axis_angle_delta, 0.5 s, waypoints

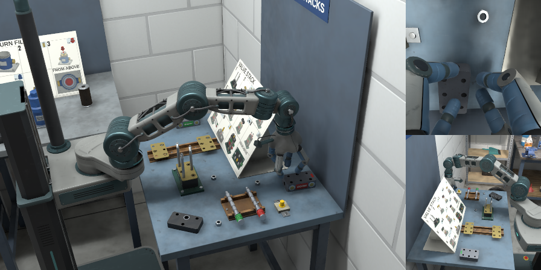R 664 -275 67, 9 7 -99, 73 67 12, 41, tips 0 -42 157, 19 0 160, 0 18 160, -42 0 157. Base. Camera 0 -1466 1080, 25 80 -54, 94 -33 -5

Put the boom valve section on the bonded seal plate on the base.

position: -0.5 -2.4 2.3; rotation: -0.48 -0.85 -0.22 22.8; gripper: 9.4; thumb: 0.0 -1.6 0.1; index: 3.8 0.0 -0.2; middle: 0.0 3.9 -0.2; ring: -1.5 0.0 0.1
base: 0.0 0.0 -0.1
